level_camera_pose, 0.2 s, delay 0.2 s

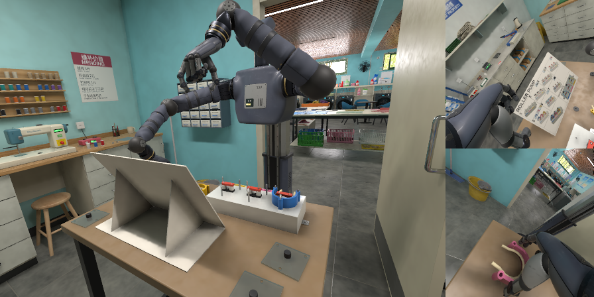R -331 374 962, 0 100 1, 63 -1 77, 92, tips 15 -7 124, 23 101 126, 6 101 125, -10 40 66, -21 39 59. L -65 -24 616, 0 100 0, 88 0 48, 41, tips 15 -8 117, 15 -85 119, 6 -43 74, -10 -40 66, -21 -39 59. Base. Camera 415, -2 25 97, 100 7 0
R417593491500600501563499577092t500500500i500500500m500500500r500500500l500500500 L484494404500600500588500548041t500500500i500500500m500500500r500500500l500500500 B500500500

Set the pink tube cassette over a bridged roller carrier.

R417596491500600501563500577092l500500499 Lm500500499
